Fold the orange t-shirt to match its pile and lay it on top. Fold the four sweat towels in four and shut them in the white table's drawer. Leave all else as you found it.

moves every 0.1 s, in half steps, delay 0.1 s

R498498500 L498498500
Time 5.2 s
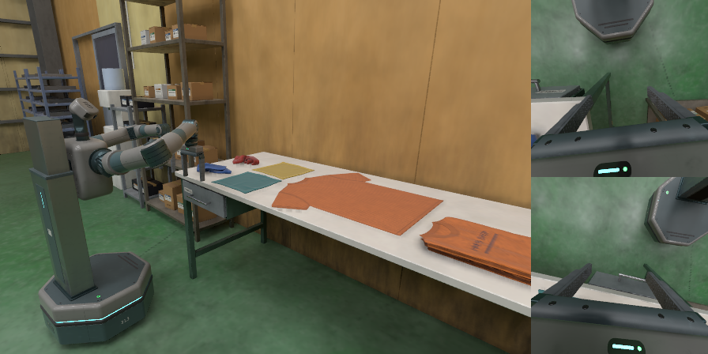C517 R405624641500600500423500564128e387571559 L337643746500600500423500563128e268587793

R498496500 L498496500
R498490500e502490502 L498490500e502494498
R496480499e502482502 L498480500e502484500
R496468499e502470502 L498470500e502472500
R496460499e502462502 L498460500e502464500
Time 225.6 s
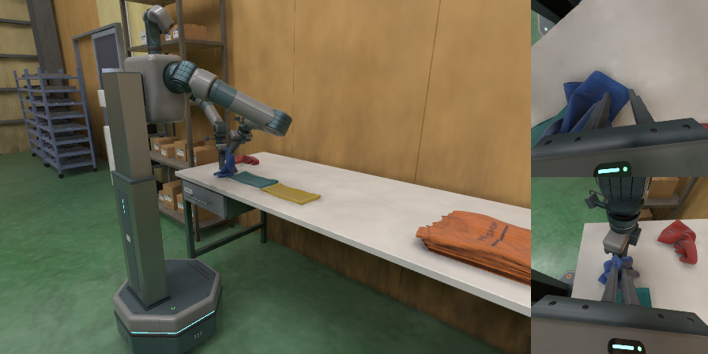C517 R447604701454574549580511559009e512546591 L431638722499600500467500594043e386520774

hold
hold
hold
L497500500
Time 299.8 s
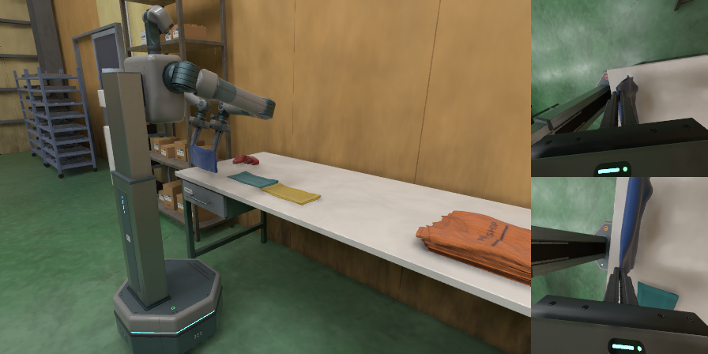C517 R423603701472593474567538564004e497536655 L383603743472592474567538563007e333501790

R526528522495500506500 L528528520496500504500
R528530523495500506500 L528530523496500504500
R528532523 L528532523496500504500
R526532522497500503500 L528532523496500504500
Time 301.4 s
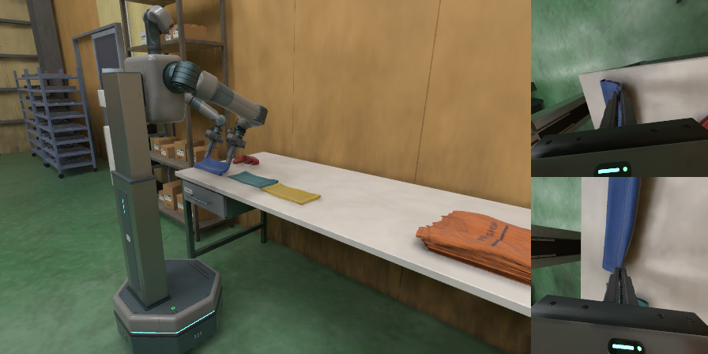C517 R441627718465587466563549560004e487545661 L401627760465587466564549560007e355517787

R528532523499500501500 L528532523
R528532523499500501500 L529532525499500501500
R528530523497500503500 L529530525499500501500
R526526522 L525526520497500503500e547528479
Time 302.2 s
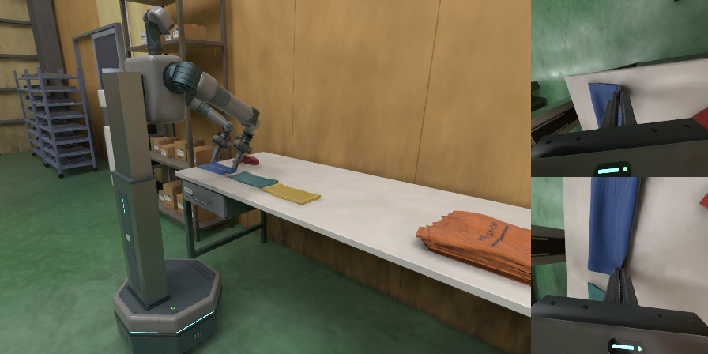C517 R449637726463586464562552559004e476548670 L410636768463586464562552559007e367527781

hold
hold
R500498497500500500514 L500498497500500500511
hold
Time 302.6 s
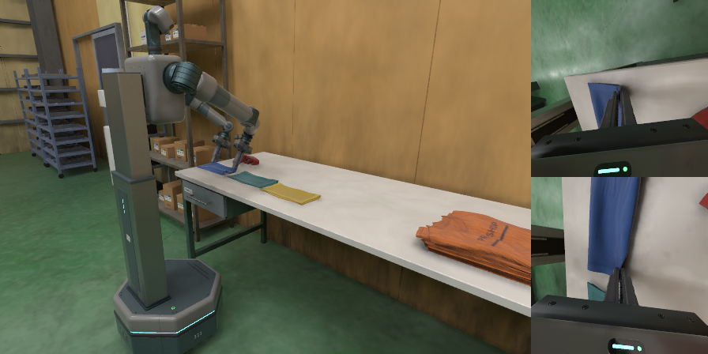C517 R449637726463586464562551559004e476548670 L410636768463586465562551559007e367527781

L500498497
hold
hold
hold
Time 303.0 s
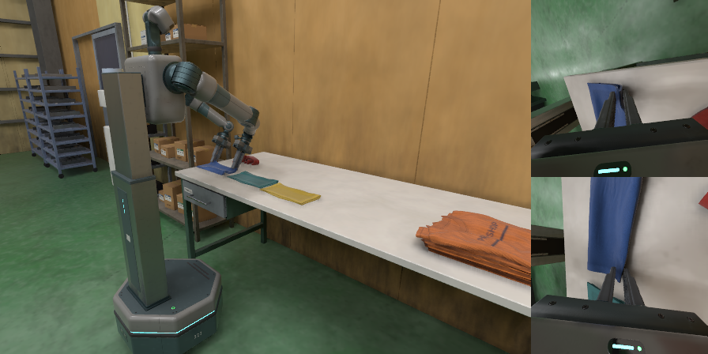C517 R449637726463586464562551559018e476548670 L410636768463586464562552559018e368527781

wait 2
R507482504504500496500 L509484505504500496500
R514466511510500490500 L516468512510500490500
R525446515515500484500 L526450522515500484500
R529438513519500482506 L530440523521500481506
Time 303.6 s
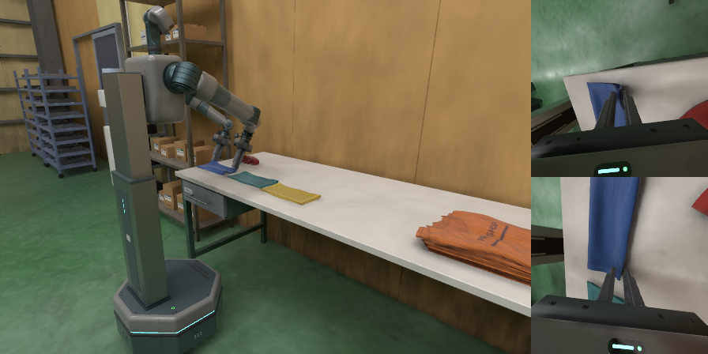C517 R451634728466588467564547561018e478546670 L411634769466588467564548560018e367525782

R536432506521500481500 L536434526522500480500
R540432499522502480507 L539434523521500478511
R542434490521502478500 L540436519521500478500e482444513
R546438483521502478508 L541438514521500478509e485446510
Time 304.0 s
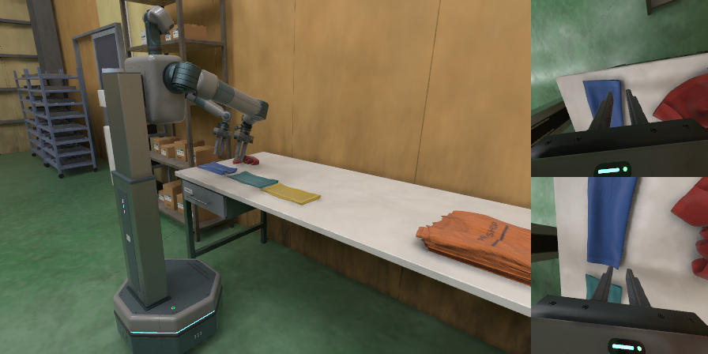C517 R458621729479596480570529566031e492536662 L418622774478596480570530565030e360513786

R547442476519500480500 L541438511519500480500e490450507
R549446469518500481505 L540442510519500480505
R541452468515500484500 L536450506516500483500
R533462471514500488500 L528460505514500485500
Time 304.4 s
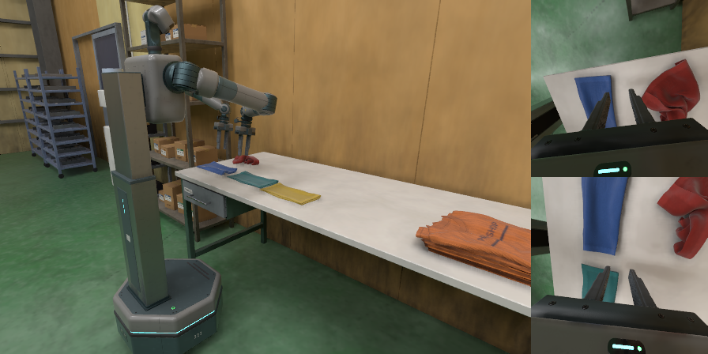C517 R466612725490599491572514568044e502529653 L425612777490599491572513568044e357504788

R521476481 L518474501
R510488490503500497500
hold
hold
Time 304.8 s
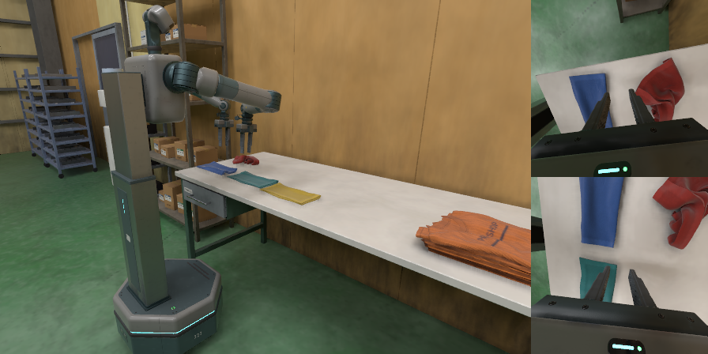C517 R468609723493600494573509568044e505527649 L428609777494600494573509568044e357502788

hold
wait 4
L498498496
hold
hold
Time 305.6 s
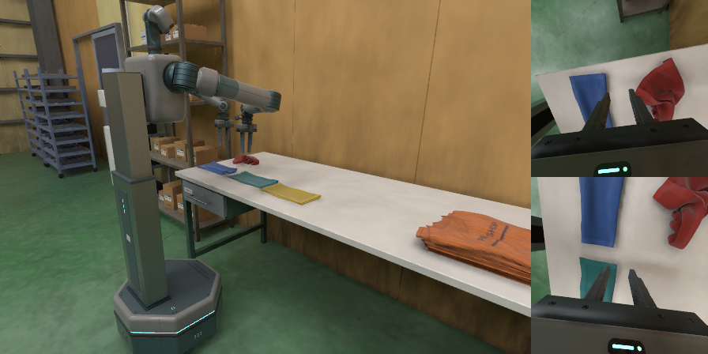C517 R468609723493600494573509568044e504527649 L428609777494600494573509568044e357502788

hold
R484506502503500497503 L489504495501500499500
R466512507504500496504 L477512489504500496504
R447524513505500494500 L464522486505500494500
R437530517505500494503 L457528484505498494503
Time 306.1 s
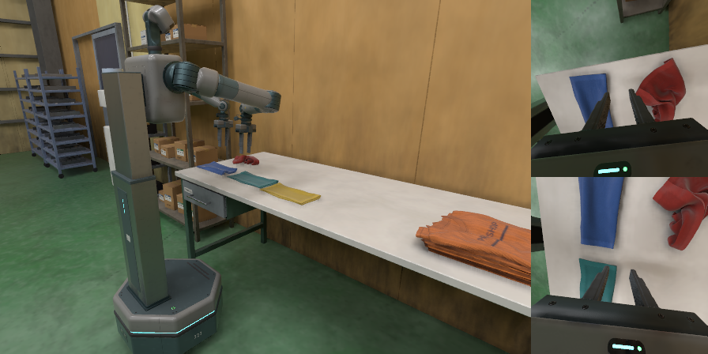C517 R465611724495600495573507568048e503528651 L425611776495600495573507568048e353503789

R434538518505500494500 L454536482505500494500
R437544517505500494500 L454544482505500494500e472518504
R444552510507500496500 L455554477505500494500
R452560504506500497500 L461560477
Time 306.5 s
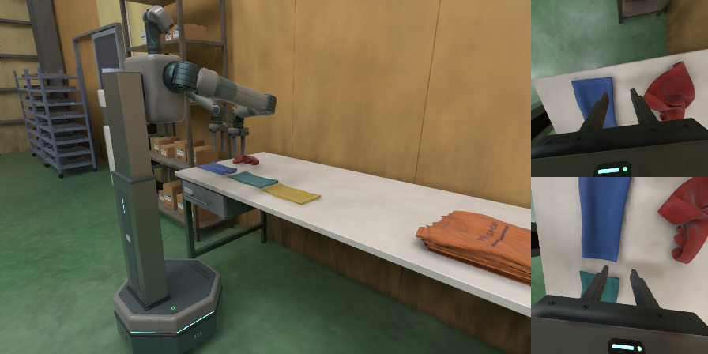C517 R456616727498600498573503568051e498532656 L419616774498600498573503569051e349505789

R463566495 L465564476
R474568492503500497500 L472566477501500499500
R484564491 L478562479
R490552490 L485552483
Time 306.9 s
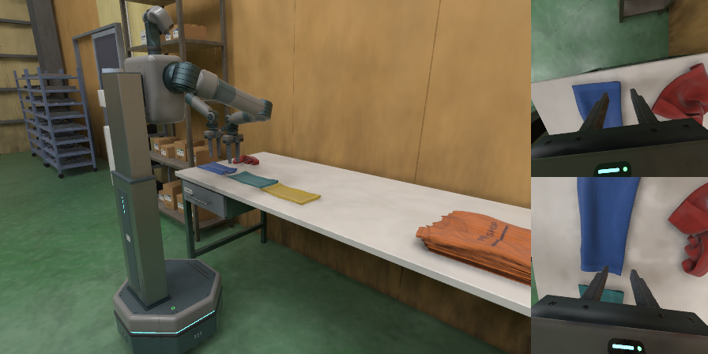C517 R449627727500600500573500568051e494539658 L413627771500600500572500569051e346511789

R496532493 L493532490
hold
hold
hold
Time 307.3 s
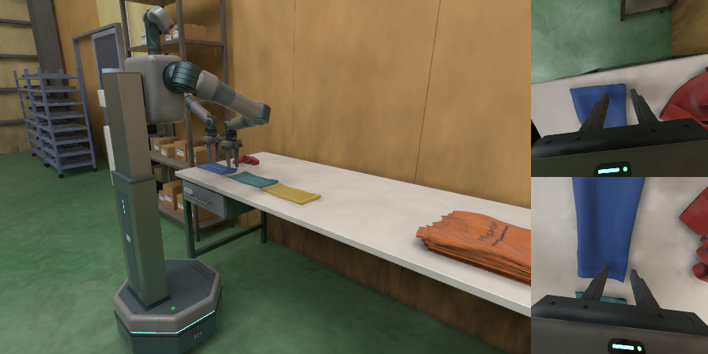C517 R448635726500600500573500568051e492543658 L411635769500600500572500569051e346515788

hold
R500504497 L500504497
R500516497 L500514497
R500524497 L500520497
R500524497 L500520497
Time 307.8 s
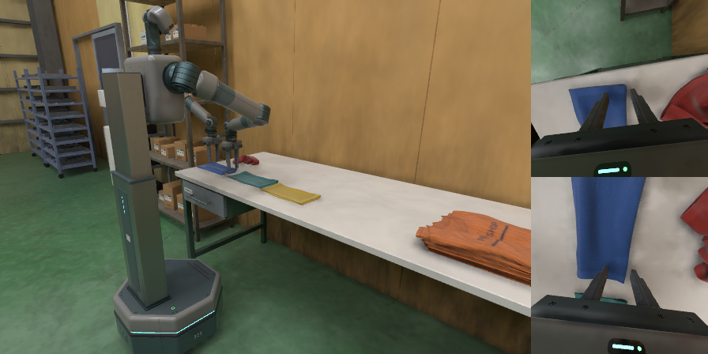C517 R447637726500600500573500568051e491545657 L411637769500600500573500569051e347517788

R501518499 L500512497
R500512497 L500508497
R500508497
L500504497
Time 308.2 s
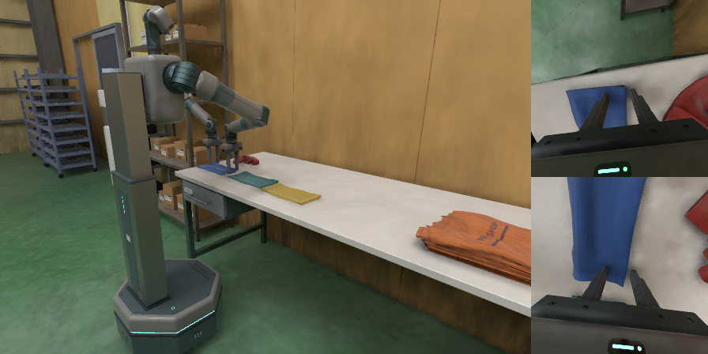C517 R448639727500600500573500568051e490546657 L411639769500600500572500569051e347518788

R500502497
hold
R500504497
L499502499
R498502496500500500495 L497502497500500500495
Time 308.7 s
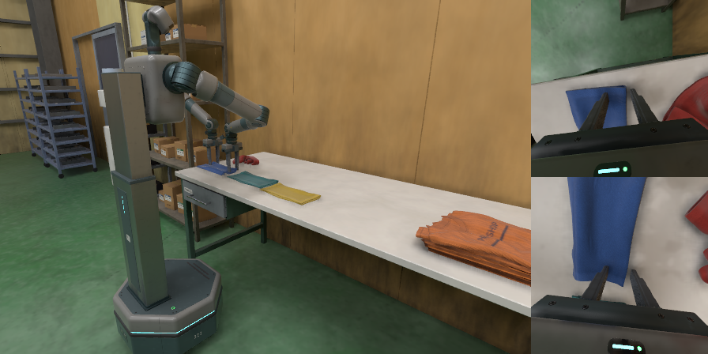C517 R448639727500600500573500569051e490546658 L411639769500600500572500569051e347518788

R497502494 L496502496
R496502493501500499493 L496500493501500499494
R494504492 L494502492
R494502492501500499492 L493502490501500499491
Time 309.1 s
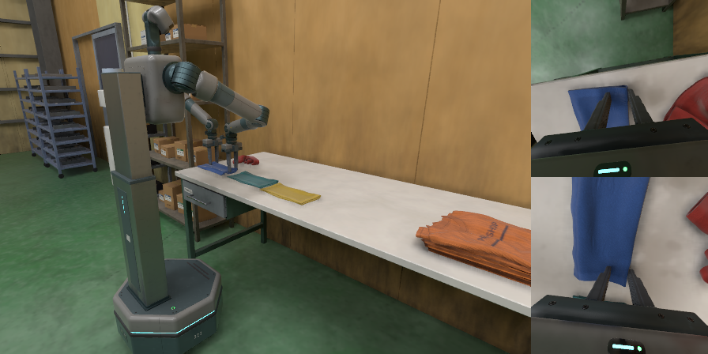C517 R447639726500600500573500569039e490546658 L410639768500600500572500569040e347519788

R491504489 L490502490
R493504490500500500495 L491502492500500500495
R491504489 L491502492
R493502490500500500494 L491502492500500500494
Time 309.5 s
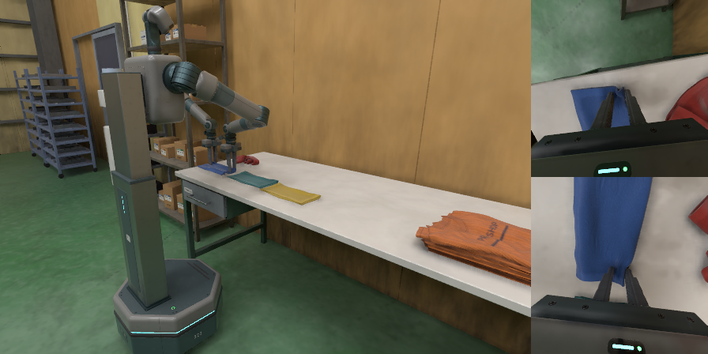C517 R446639725500600500573500569026e490546657 L409639767500600500572500569026e346519788

R493504490 L491502492
R493504490500500500494 L491504492501500501493
R493504490 L491502492
R494504489500500500493 L493502490500500500494
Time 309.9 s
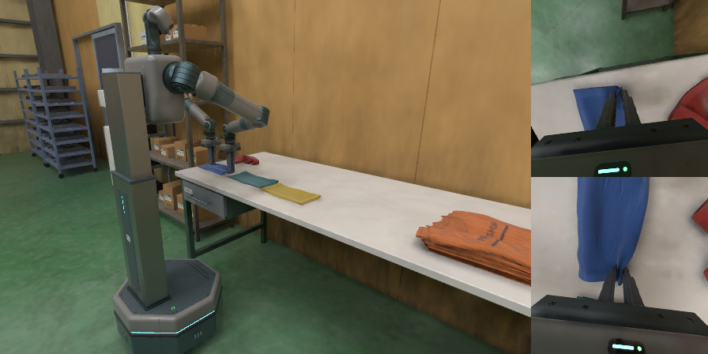C517 R445639724500600500573500569016e490546657 L408639767500600500572500569015e345519788

R494504489 L491502489500500500500
R494504489500500500494 L490504490500500500495
R493504490500500500494 L490504490500500500495
R495504490
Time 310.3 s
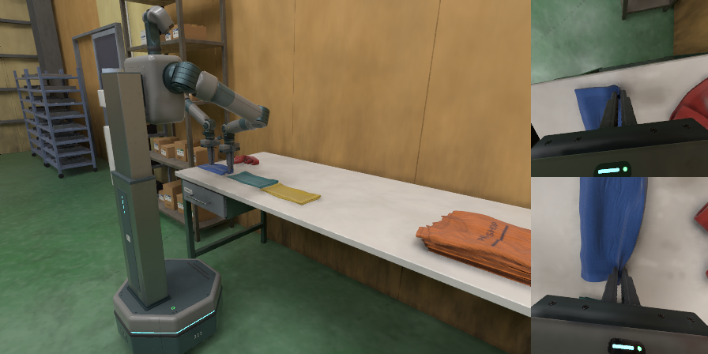C517 R444639723500600500573500569008e490547657 L407639765500600500572499569007e344519788

L494502495
hold
hold
hold
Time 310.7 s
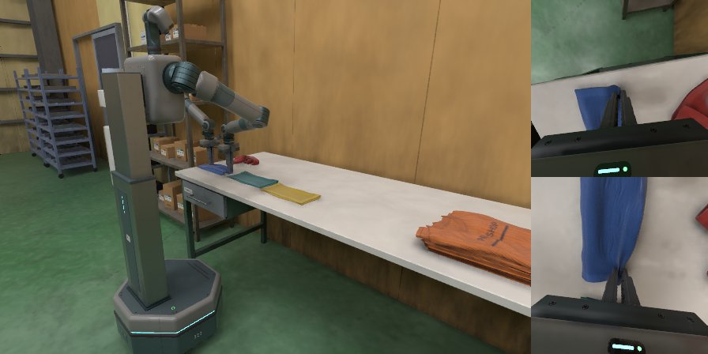C517 R443639723500600500573500569008e490547656 L407639765501600500573499569007e344519788

R498496496 L497496497
R497490494 L497490497
R497480494 L497480494500500503500
R496470493 L496470493
R493454490499500501500 L491456489499500504500
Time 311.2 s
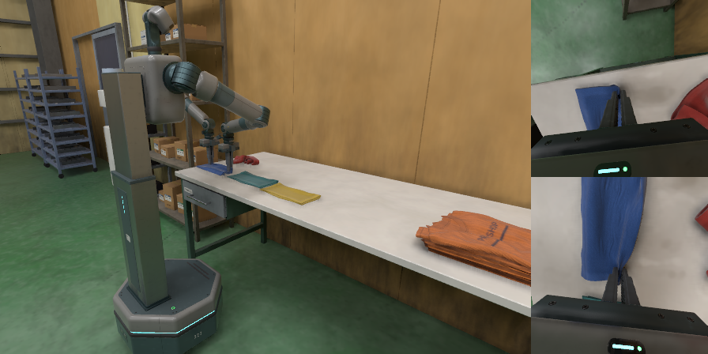C517 R443637722500600500573500569008e491546656 L406637765500600500572500569007e343518788

R490446485496500504500 L485446483496500504500
R484440482493500507500 L481440479493500507500
R480440478492502509500 L477440475492500509500
R477442475492502509500 L475440474490500510500e493464504
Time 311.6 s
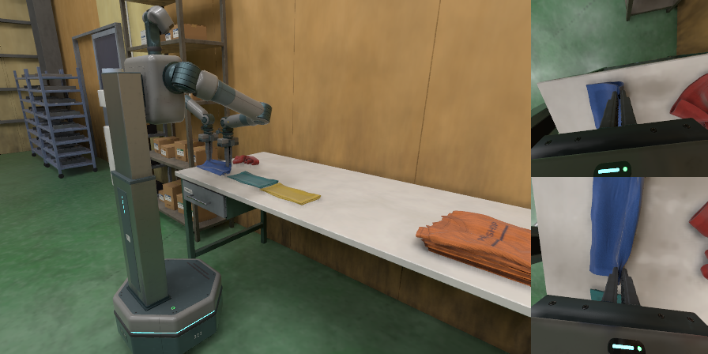C517 R441629720498600498573503569008e493542656 L404629762497600498572504569007e341514789

R474442472490500510500 L474442472490500510500e490464505
R474444472490500510500 L472442471490500510500e492468503
R472444471490500510500 L469444468490500510500e490474502
R471446470489500512500 L468446467489500512500e489470503
